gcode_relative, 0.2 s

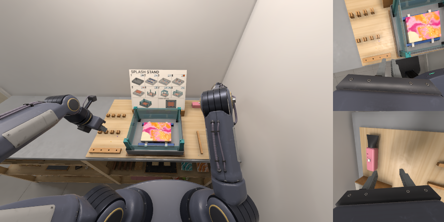R 653 -295 135, 34 4 -94, -92 -19 -34, 63. L 366 321 261, 24 -8 -97, -30 -95 0, 14. Base. Head 0 47. Camera 52 1 730, 68 0 -73, 0 -100 0

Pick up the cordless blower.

T1 G91 G1 X43.9 Y1.1 Z-16.2 A1.1 B-1.2 C-5.5 S62.6
T2 G91 G1 X0.9 Y5.9 Z-0.2 A0.0 B-0.1 C1.8 S14.3
